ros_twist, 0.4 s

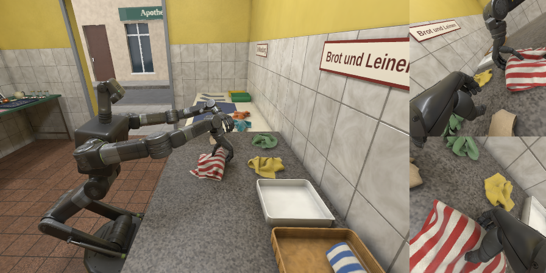R 667 -47 45, -26 0 -97, 97 0 -26, 62, tips 15 -1 124, 21 78 125, 4 74 126, -13 70 122, -28 71 110. L 717 169 108, 22 -41 -88, -42 77 -47, 32, tips 15 -23 124, 21 -70 125, 4 -70 125, -12 -71 122, -28 -73 109. Base. Camera 564 -1005 604, 1 91 -41, 100 -3 -3

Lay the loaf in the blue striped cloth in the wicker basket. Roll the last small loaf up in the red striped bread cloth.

right_twist: {linear: {x: 0.021, y: -0.001, z: -0.015}, angular: {x: 0.01, y: 0.06, z: 0.00}}
right_gripper: {position: 0.047}
right_thumb: {thumb_x: 0.000, thumb_y: 0.000, thumb_z: 0.000}
right_index: {index_x: 0.000, index_y: 0.000, index_z: 0.000}
right_middle: {middle_x: 0.000, middle_y: 0.000, middle_z: 0.000}
right_ring: {ring_x: 0.000, ring_y: 0.000, ring_z: 0.000}
right_little: {little_x: 0.000, little_y: 0.000, little_z: 0.000}
left_twist: {linear: {x: 0.000, y: 0.000, z: 0.000}, angular: {x: 0.00, y: 0.00, z: 0.00}}
left_gripper: {position: 0.032}
left_thumb: {thumb_x: 0.000, thumb_y: 0.000, thumb_z: 0.000}
left_index: {index_x: 0.000, index_y: 0.000, index_z: 0.000}
left_middle: {middle_x: 0.000, middle_y: 0.000, middle_z: 0.000}
left_ring: {ring_x: 0.000, ring_y: 0.000, ring_z: 0.000}
left_little: {little_x: 0.000, little_y: 0.000, little_z: 0.000}
cmd_vel: {linear: {x: 0.000, y: 0.000}, angular: {z: 0.000}}
